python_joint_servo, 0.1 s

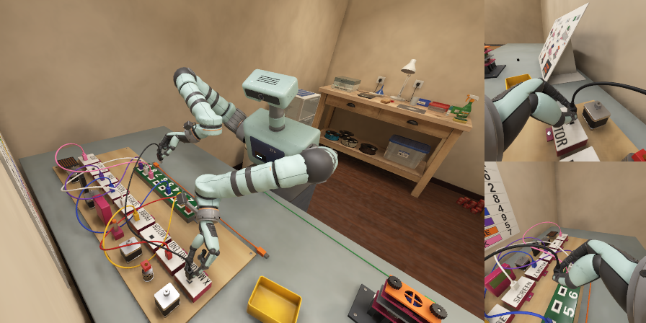R joints 149 56 -107 118 -148 130 -41, 576 -164 165, 71 0 -70, 0 -100 0, 4, tips 15 27 104, 14 50 105, 6 38 52. L joints 133 47 -117 89 -149 105 -33, 717 203 70, 73 5 -68, 3 -100 -3, 5, tips 13 -27 104, 13 -50 105, 6 -38 53. Torso joints 87. Base. Camera 904 458 565, -67 -54 -51, -67 73 12
right.servo_j([2.599, 0.986, -1.865, 2.051, -2.591, 2.275, -0.710])
right.gripper.move(0.004)
right.move_thumb(0.015, 0.027, 0.104)
right.move_index(0.014, 0.050, 0.105)
right.move_middle(0.006, 0.038, 0.052)
left.servo_j([2.322, 0.818, -2.035, 1.561, -2.605, 1.832, -0.584])
left.gripper.move(0.005)
left.move_thumb(0.013, -0.027, 0.104)
left.move_index(0.013, -0.050, 0.105)
left.move_middle(0.006, -0.038, 0.053)
torso.move(0.087)
base.move(0.000, 0.000, 0.000)

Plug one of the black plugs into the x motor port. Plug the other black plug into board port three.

right.gripper.move(0.000)
right.move_thumb(0.016, 0.042, 0.099)
right.move_index(0.016, 0.035, 0.099)
left.servo_j([2.309, 0.817, -2.031, 1.556, -2.602, 1.823, -0.579])
left.gripper.move(0.000)
left.move_thumb(0.015, -0.042, 0.099)
left.move_index(0.015, -0.035, 0.100)
